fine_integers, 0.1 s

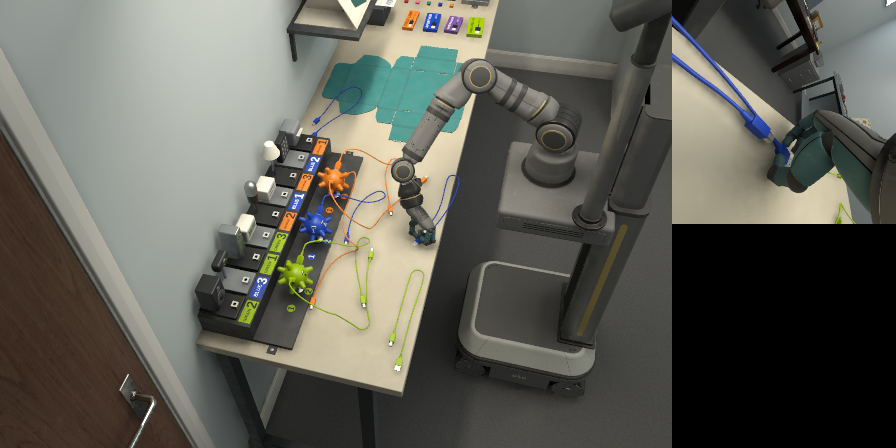R 373 273 -2, 15 27 -95, -87 49 0, 5, tips 14 26 90, 15 51 90, 6 36 61. Base. Camera 175 1431 1491, 23 -60 -77, -96 -28 -7
37311,27294,-182,-14408,24769,2256,514,1441,2594,8971,1526,5096,9040,555,3641,6114,0,0,0

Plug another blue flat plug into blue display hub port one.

37323,27256,-387,-14413,24762,2241,0,1626,3522,8511,1711,4148,8582,554,3639,5879,-21,-2,0
